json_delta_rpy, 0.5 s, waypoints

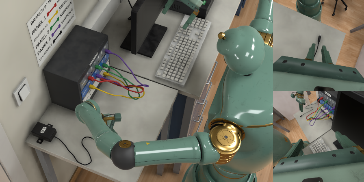R 418 -276 307, 30 67 -67, 91 -41 0, 110. L 454 238 72, -50 -7 -86, -16 99 1, 22. Base. Camera 72 947 1526, 23 -54 -81, -92 -40 1

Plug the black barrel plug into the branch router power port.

{"right": {"position": {"x": -0.1, "y": -0.2, "z": 0.0}}, "left": {"position": {"x": -8.8, "y": 1.8, "z": -22.2}, "rotation": {"roll": 0.0, "pitch": -0.1, "yaw": -1.4}}, "base": {"forward": -0.1, "left": 0.1, "turn_left": 0.0}}
